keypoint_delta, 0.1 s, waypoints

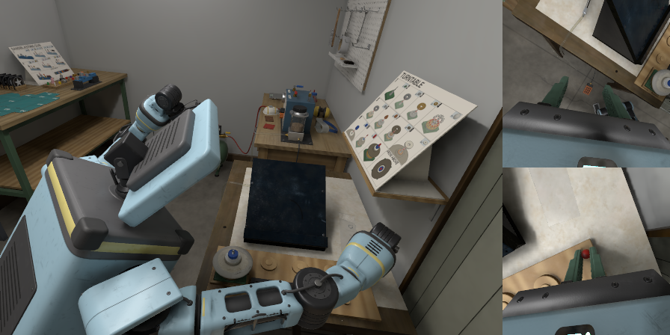R 438 726 616, 10 94 32, 95 0 -31, 15. L -177 476 942, 41 91 10, 25 -1 -97, 65. Base. Camera 756, 4 51 86, 100 -8 0

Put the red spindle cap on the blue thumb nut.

R477472498506500497493500502 L498500499504499502503500502 B500500500
